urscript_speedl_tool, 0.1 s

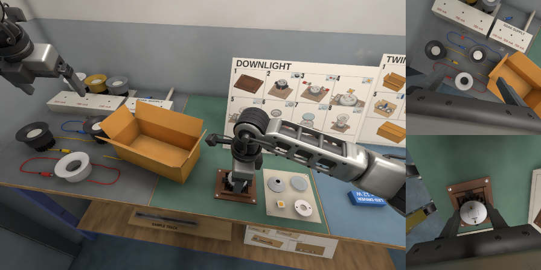R 99 466 276, 0 100 0, 15 0 99, 57. L -364 249 395, -11 93 34, 99 9 7, 110. Base. Head 6 46. Camera 1307, 0 72 70, 100 0 0

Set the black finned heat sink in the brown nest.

speedl(in_tool([0.000, 0.000, 0.003, 0.01, 0.04, 0.00]), a=5) # right
rq_move(74) # right
speedl(in_tool([0.000, 0.000, 0.000, 0.00, 0.00, 0.00]), a=5) # left
rq_move(0) # left
set_base([0.000, 0.000, 0.00])
set_head([0.00, 0.00])
